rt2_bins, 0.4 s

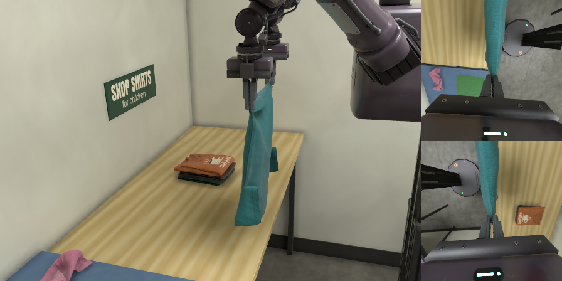R 390 -150 1257, 0 -1 -100, 100 0 0, 5. L 390 149 1258, -1 0 -100, -100 1 1, 3. Base. Camera 168 1153 1539, 30 -89 -35, -95 -30 -4

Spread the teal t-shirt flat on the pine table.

0 127 128 101 128 128 128 239 128 128 101 128 128 128 255 128 128 128
